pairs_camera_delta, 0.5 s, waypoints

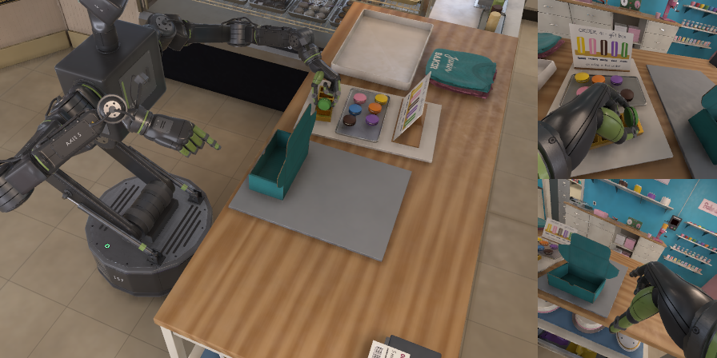R -177 -81 1255, 43 45 78, 87 4 -50, 72, tips 15 -12 123, 15 106 124, 6 43 74, -10 40 66, -21 39 60. L 181 -248 1631, -14 99 5, -98 -14 11, 23, tips 15 -20 124, 15 -73 125, 6 -44 69, -10 -41 62, -21 -40 55. Base. Camera 1114, 1 -67 -75

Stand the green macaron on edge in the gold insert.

R: position x=+0 y=+0 z=+0 grip=-1 thumb thumb_x=+0 thumb_y=+0 thumb_z=+0 index index_x=+0 index_y=+0 index_z=+0 middle middle_x=+0 middle_y=+0 middle_z=+0 ring ring_x=+0 ring_y=+0 ring_z=+0 little little_x=+0 little_y=+0 little_z=+0 | L: position x=-3 y=+22 z=+10 grip=-15 thumb thumb_x=+0 thumb_y=-4 thumb_z=+0 index index_x=+1 index_y=+4 index_z=-1 middle middle_x=+0 middle_y=+0 middle_z=+0 ring ring_x=+0 ring_y=+0 ring_z=+0 little little_x=+0 little_y=+0 little_z=+0 | base forward=+0 left=+0 turn_left=+0.0
